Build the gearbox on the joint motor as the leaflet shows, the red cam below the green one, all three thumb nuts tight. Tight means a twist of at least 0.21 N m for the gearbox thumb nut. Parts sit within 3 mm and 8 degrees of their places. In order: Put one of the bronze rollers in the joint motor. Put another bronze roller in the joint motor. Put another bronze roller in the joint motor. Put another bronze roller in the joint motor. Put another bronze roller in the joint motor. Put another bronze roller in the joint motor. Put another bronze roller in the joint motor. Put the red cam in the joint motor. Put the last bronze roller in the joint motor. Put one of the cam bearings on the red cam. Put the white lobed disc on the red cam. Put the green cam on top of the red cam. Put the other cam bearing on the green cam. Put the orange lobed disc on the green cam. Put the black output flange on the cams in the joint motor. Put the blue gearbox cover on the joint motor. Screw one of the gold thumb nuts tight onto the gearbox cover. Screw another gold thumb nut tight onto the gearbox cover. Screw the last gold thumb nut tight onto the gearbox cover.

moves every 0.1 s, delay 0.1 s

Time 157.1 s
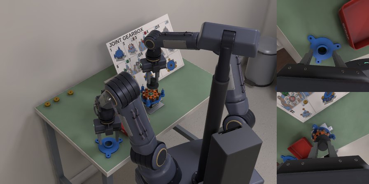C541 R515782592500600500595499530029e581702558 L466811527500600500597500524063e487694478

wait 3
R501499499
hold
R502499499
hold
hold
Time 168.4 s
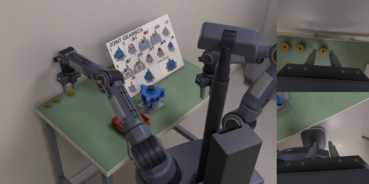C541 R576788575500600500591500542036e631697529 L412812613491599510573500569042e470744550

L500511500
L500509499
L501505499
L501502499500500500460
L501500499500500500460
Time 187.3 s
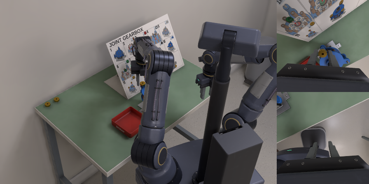C541 R577788575500600500591500542036e631697529 L504793602500600500599500516033e520707530

L500500499500444500500
L500499499500444500500
L499499498500444500500
L499499499500445500500e520510505
L499500499500445500500
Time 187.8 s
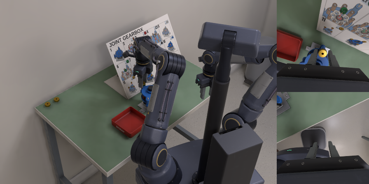C541 R577788575500600500591500542036e631697529 L504793602500600500536500593033e530711532

L500500499500443500500
L500500498500443500500
L500499499500444500500e518514505
L499499499500446500500
L500500499500454500500
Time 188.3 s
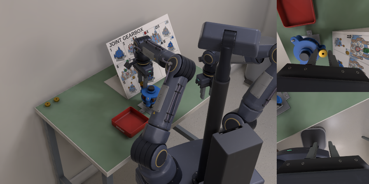C541 R577788575500600500591500542036e631697529 L504793602500600500438500579033e539717535

L500500499500462500467
L499500498500478500500
L499499499
hold
L500499499
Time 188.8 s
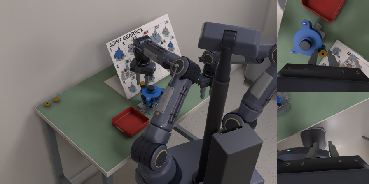C541 R577788575500600500591500542036e631697529 L504793602500600500406500535026e543721536

hold
hold
hold
L500499499500518500500e498498499
L500499499500537500500
L500499499500548500500
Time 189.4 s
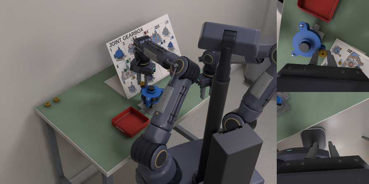C541 R577788575500600500591500542036e631697529 L504793602500600500414500551025e543720536

L500499499500553500500
L500499499501556500500e484488495
L500499499500557499500
L500499499500556499500
L500499499500556499500e483490497
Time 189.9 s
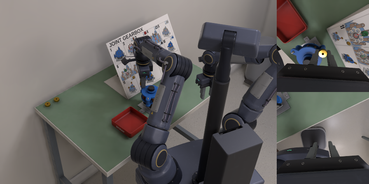C541 R577788575500600500591501542036e631697529 L504793602500600500495500600025e535714533

L500499499500555499500
L500499499500556499500
L500499499500556499500
L500499499500556499500
L500499499500556499500e482495498
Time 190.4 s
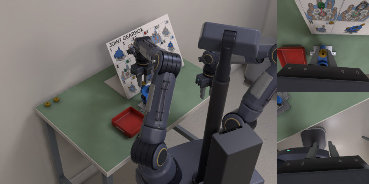C541 R576788575500600500591501542036e631697529 L504793602500600500583500556025e525709531

L500499499500556500500
L500499499500555500500
L500499499500557500500
L500499499500557500500
L500499499500556500500e483499500
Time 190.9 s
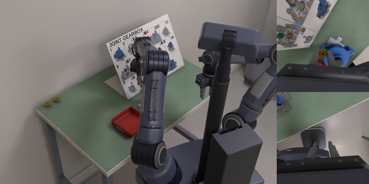C541 R576788575500600500591501542036e631697529 L504793602500600500591500458025e515706530

L500499499500556500500
L500499499500555500500
L500499499500557500500
L500499499500557500500e485501501
L500499499500556500500
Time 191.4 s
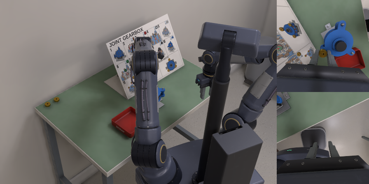C541 R576788575500600500591500542036e631697529 L504793602500600500510500400025e505706529

L500499499500555500500
L500499499500557500500
L500499499500554500500
L500499499500547500500e489502502
L500499499500539500510
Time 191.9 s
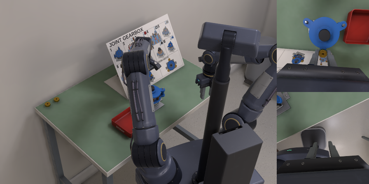C541 R576788575500600500591500542036e631697529 L504793602500600500421500438025e496707529

L500499499500522500508
hold
hold
hold
hold
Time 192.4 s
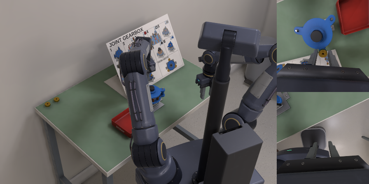C541 R576788575500600500591500542036e631697529 L504793602500600500408500462033e494707529

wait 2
L500500499500482500500
L500500499500463500500
L500499499500452500500
L500499499500447500500e516498500
L500499499500445500500
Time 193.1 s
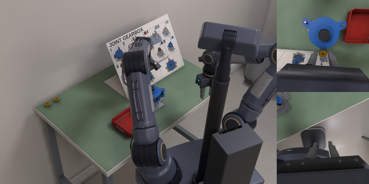C541 R576788575500600500591500542036e631697529 L504793602500600500433500426033e497706529

L500499499500444500500
L500499498500445500500e517499500
L500500498500444500500
L500500499500444500500
L500499499500444500500e519501502
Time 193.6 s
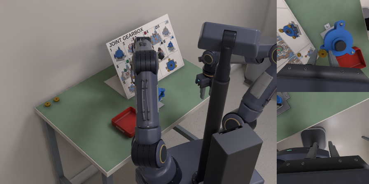C541 R576788575500600500591500542036e631697529 L504793602500600500528500404033e506706529

L500499499500444500500
L500499499500444500500
L499500499500444500500
L499499499500444500500e520504502
L500499499500445500500
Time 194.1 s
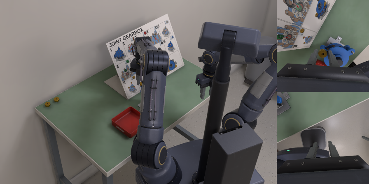C541 R576788575500600500591500542036e631697529 L504793602500600500597500475033e515706530

L500499499500444500500
L500500499500445500500
L500500498500444500500e521508504
L500499499500443500500
L499499499500444500500
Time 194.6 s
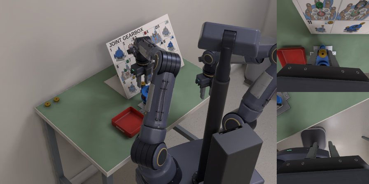C541 R576788575500600500591500542036e631697529 L504793602500600500572500569033e526709531

L499499499500444500500
L499500499500444500500e520511505
L500500499500444500500
L500500499500444500500
L500500498500444500500
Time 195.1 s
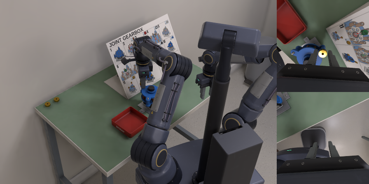C541 R577788575500600500591500542036e631696529 L504793602500600500478500598033e536714534

L499499498500445500500e517514505
L499499499500453500500
L500499499500463500467
L500500499500478500500
hold
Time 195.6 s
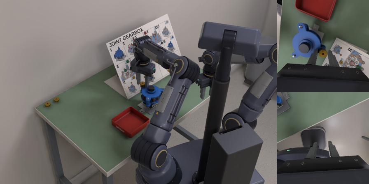C541 R577788575500600500591500542036e631696529 L504793602500600500410501543033e543720536

hold
L499499499500500500500
hold
hold
hold
L500499499500518500500
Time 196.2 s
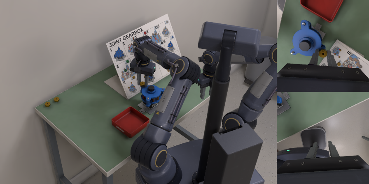C541 R577788575500600500591500542036e631696529 L504793602500600500407500537025e543721536

L500499499500537500500
L500499499500548500500e488490496
L500499499500553500500
L500499499500555500500
L500499499500555499500e484489496
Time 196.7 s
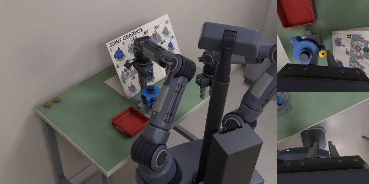C541 R577788575500600500591501542036e631697529 L504793602500600500458500591025e538717534

L500499499500555499500
L500499499500556499500
L500499499500556499500
L500499499500556499500e481492497
L500499499500556499500
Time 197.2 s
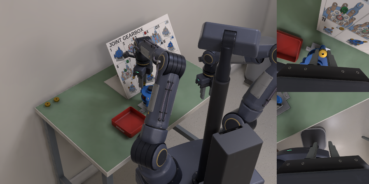C541 R576788575500600500591501542036e631697529 L504793602499600500554500584025e529711532

L500499499500557499500
L500499499500555499500
L500499499500555499500e482496499
L500499499500556499500
L500499499500557499500
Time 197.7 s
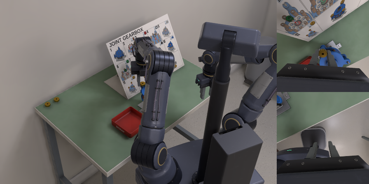C541 R576788575500600500591500542036e631697529 L504793602500600500600500497025e519707530

L500499499500556500500
L500499499500555500500
L500499499500556499500e483499501
L500499499500555500500
L501499499500555500500
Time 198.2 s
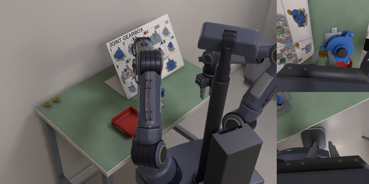C541 R576788575500600500591501542036e631697529 L504793602500600500548500412025e509706529

L501499499500556500500
L501499499500556499500
L501499499500556499500e485502501
L501499499500555500500
L501499499500555500500
